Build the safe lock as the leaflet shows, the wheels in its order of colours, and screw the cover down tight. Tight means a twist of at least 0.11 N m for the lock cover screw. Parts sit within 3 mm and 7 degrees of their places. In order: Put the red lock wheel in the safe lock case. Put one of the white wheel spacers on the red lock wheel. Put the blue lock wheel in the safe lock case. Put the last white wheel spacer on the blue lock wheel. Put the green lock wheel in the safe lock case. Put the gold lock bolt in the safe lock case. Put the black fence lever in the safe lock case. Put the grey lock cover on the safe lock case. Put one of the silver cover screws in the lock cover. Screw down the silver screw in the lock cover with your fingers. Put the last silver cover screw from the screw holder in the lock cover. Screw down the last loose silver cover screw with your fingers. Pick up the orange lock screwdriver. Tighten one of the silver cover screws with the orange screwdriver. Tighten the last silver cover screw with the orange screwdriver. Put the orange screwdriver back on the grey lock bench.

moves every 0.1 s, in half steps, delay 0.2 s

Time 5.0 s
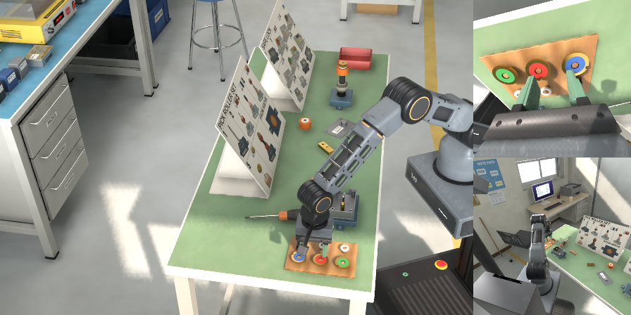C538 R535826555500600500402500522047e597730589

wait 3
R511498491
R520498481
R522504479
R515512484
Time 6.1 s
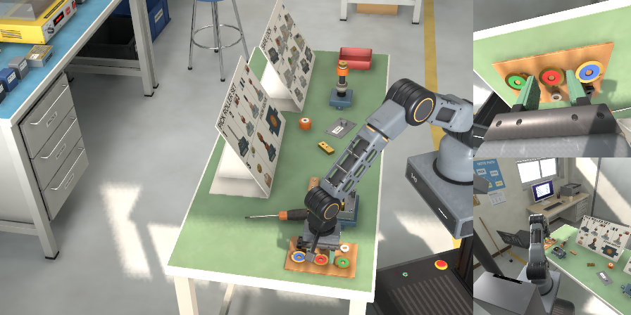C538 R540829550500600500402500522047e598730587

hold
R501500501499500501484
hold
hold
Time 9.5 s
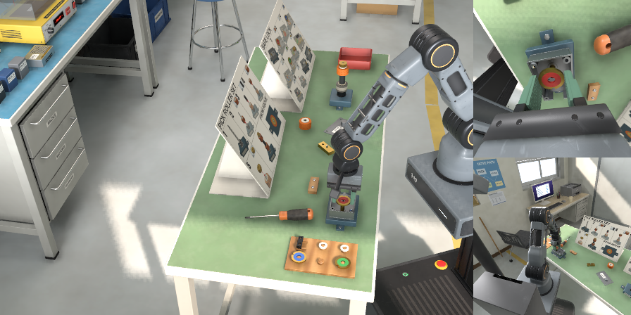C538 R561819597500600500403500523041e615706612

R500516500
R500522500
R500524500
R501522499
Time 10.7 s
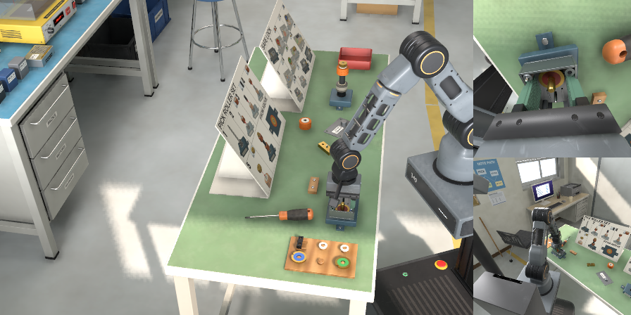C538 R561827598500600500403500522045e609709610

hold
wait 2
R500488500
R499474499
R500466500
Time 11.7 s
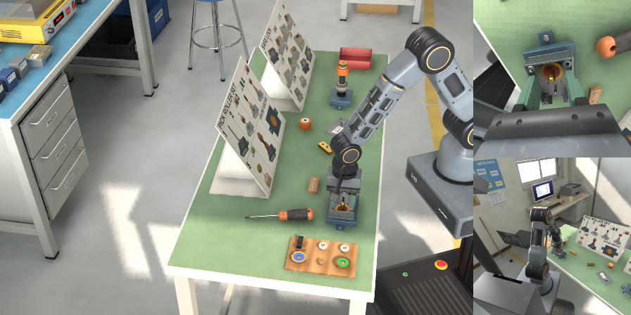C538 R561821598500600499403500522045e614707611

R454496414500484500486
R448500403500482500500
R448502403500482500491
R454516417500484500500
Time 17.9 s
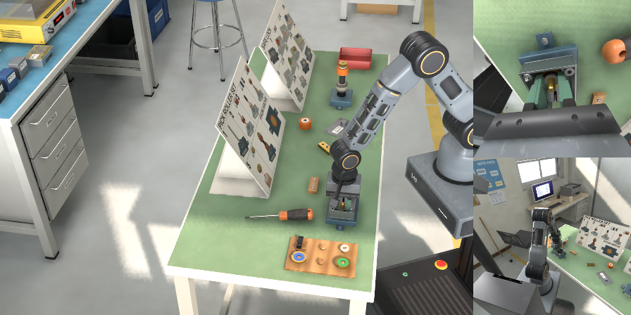C538 R561827598500600500403500522027e610709610

hold
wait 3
R500488500
R500474500
R500468500
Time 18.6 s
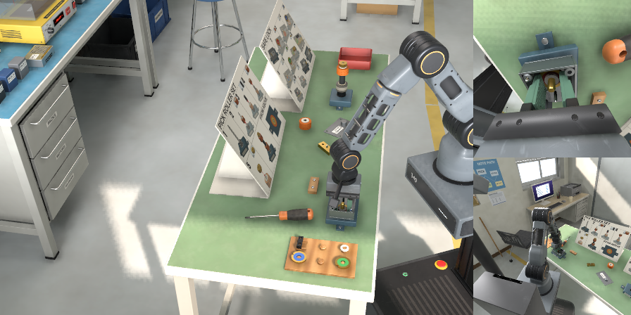C538 R561827598500600500403500522027e610709610

R499470499500500500505
R487470485
R475472468500496500506
R457484444500492500500
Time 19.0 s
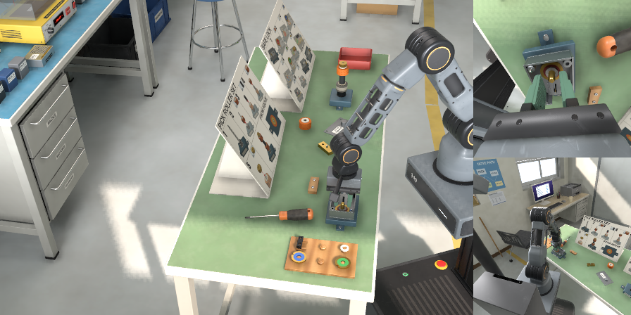C538 R561820598500600500403500522027e614706611

R442494427500488500509
R434500418500486500500
R436502416500486500504
R436502416500488500500
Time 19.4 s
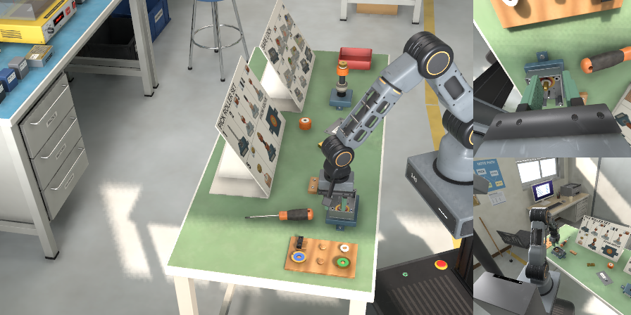C538 R552817587500600500401500517036e610710607

R433500416497488500504
R433500416497488500500
R436504419499488501503
R446518429499488501500
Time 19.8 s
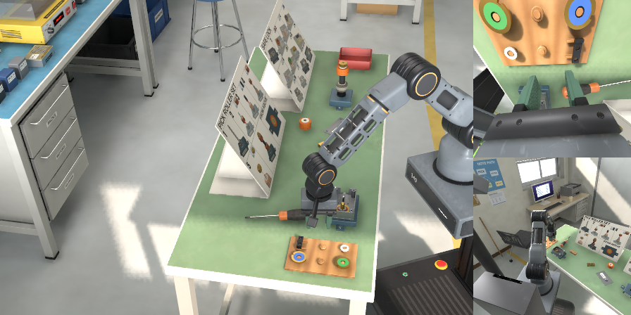C538 R538817569501600500400501508044e601720598

R455530442499490501500
R470538464
R487536485
R497522497
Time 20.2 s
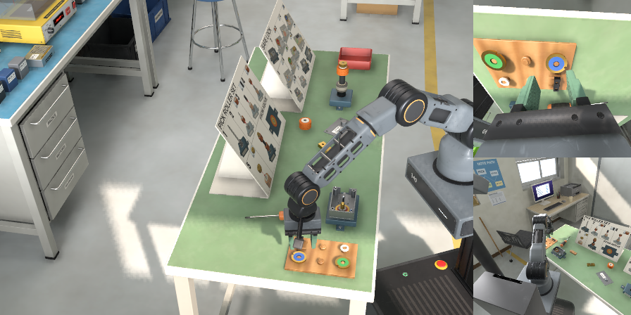C538 R526820554500600500400500499047e593734589

hold
R500502500500500500500
R499500501
hold
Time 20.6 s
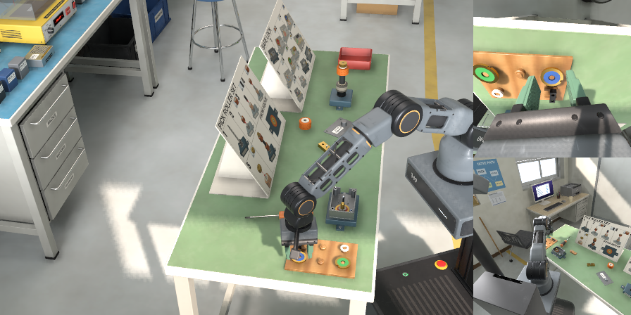C538 R524825552500600500400500499047e591739588

hold
hold
R501510499500496500500
R503520500500492500500
R503524500
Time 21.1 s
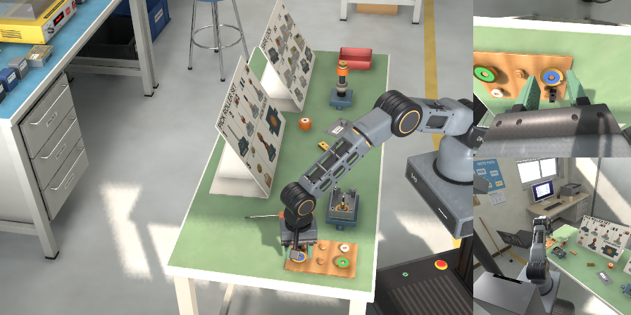C538 R524825552500600500400500499047e591739588

R500518500
R500510500
hold
hold
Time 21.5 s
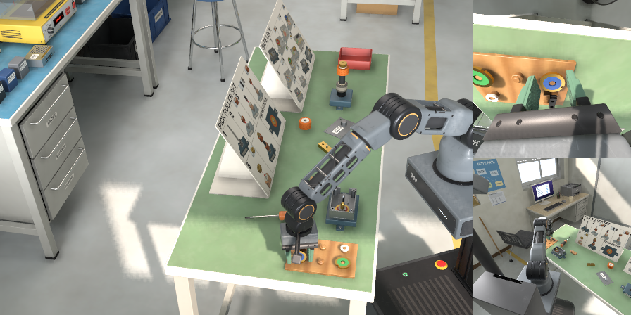C538 R525830552500600500400500495047e590741587

R500500500500500500485
hold
hold
hold
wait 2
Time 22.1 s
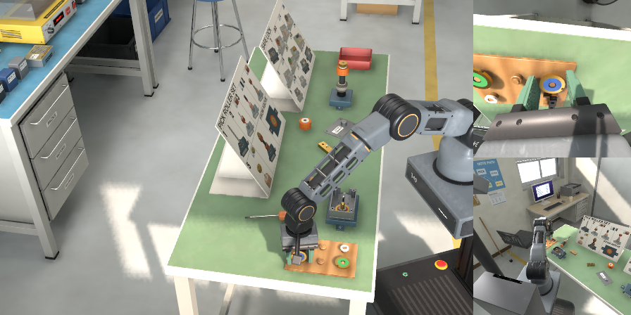C538 R525830552500600500400500495047e590741587

hold
hold
R499500501500506500500
R497500500500516500500
R497500500500530500500
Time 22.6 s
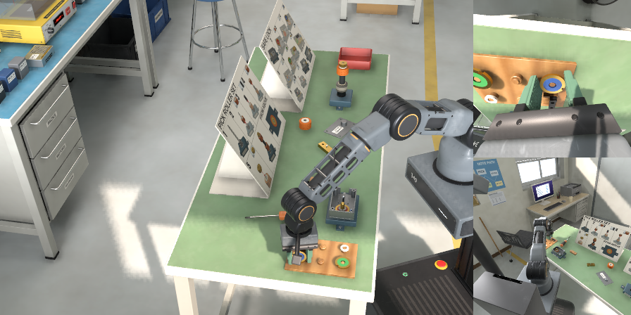C538 R525830552500600500400500495041e590741587

R499500499500542500500
R497500500501554501500
R499500501501560501500
R499500501500564500500
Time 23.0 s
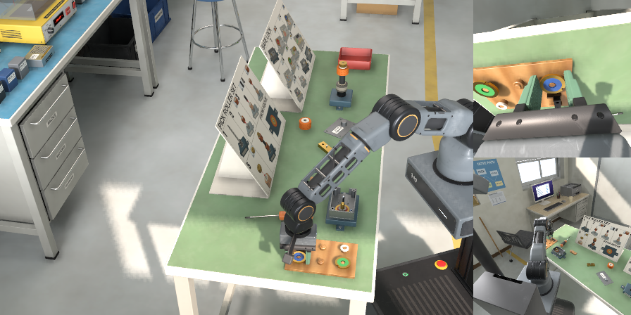C538 R524830552500600500402500520041e590741587

R499500501500564500500
R499500501500558500500
R499500501500550500500
R499500501500534500500
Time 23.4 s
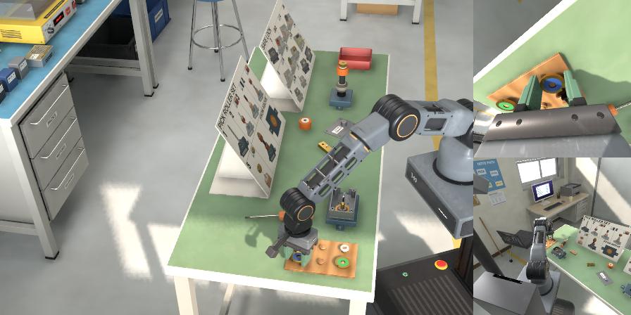C538 R524830552500600500422500562041e590741587

R499500501500522500515
R500500500500510500505
hold
hold
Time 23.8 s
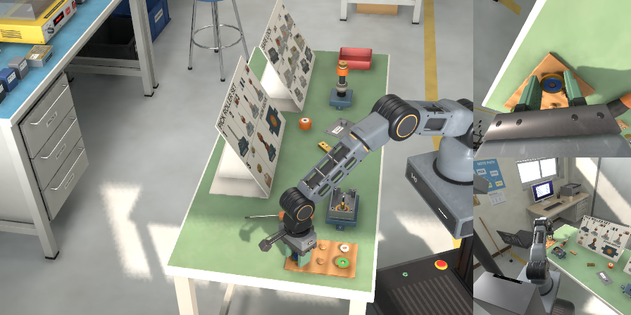C538 R524830552500600500438501579041e590741587

hold
hold
hold
R500500500500494500500
R500500500500484500500
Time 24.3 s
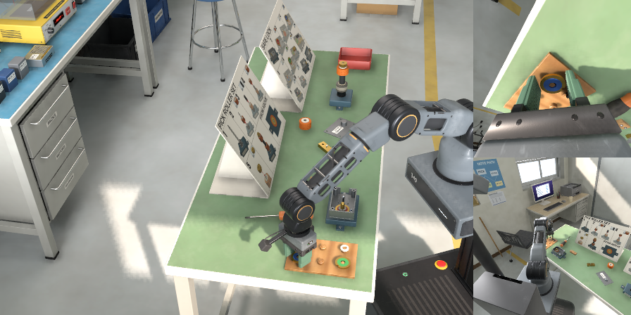C538 R524830552500600500438501579046e590742587

R500500500500470500500
R501500499500458500500
R501500499500448500500
R501500499500440500500
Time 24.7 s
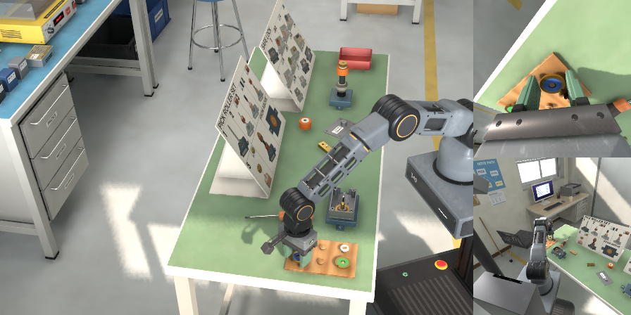C538 R524830552500600500427500568046e590742587

R503500500500436500500
R503500500500436500500
R501498499500442500500
R500500500499452499500
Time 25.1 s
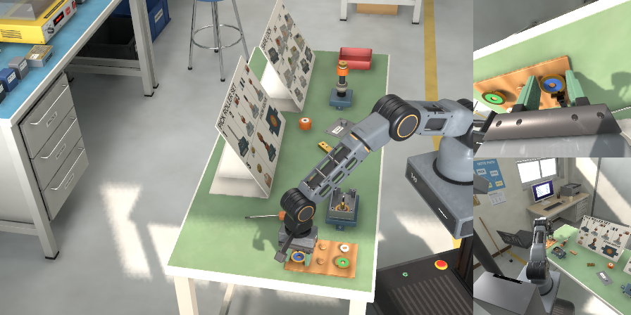C538 R524830552500600500404500529046e590741587

R500500500499466499500
R500500503500478500500
R500500508
R501500514500496500486
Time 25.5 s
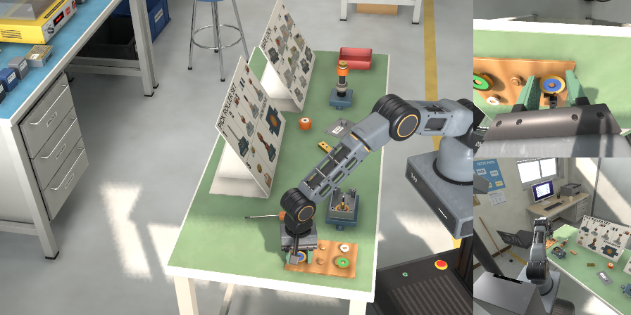C538 R524830552500600500400500496046e590741587

R499500513
hold
hold
hold
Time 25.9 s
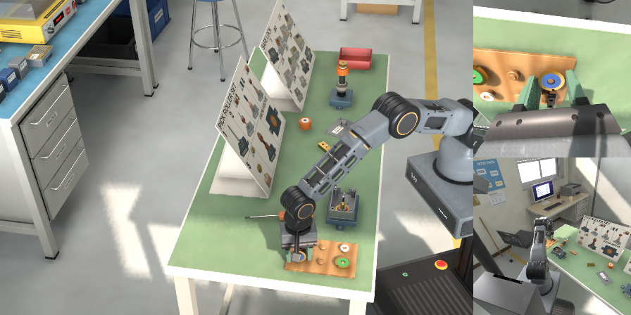C538 R524830554500600500400500495042e590740588

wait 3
R500486500
R500470500
R503450506
R512442514500502500500
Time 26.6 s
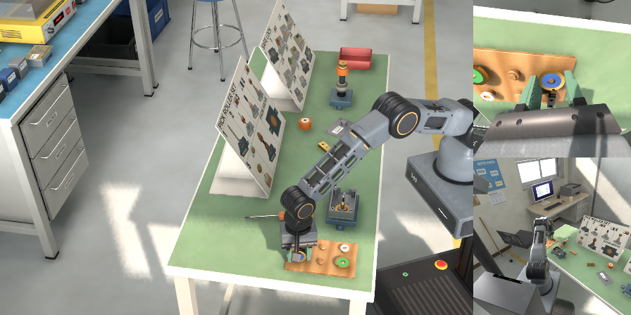C538 R524829554500600500400500495041e590740588

R531450537500508500500
R551470563500512500500
R561486575500514500500
R564496578500514500500
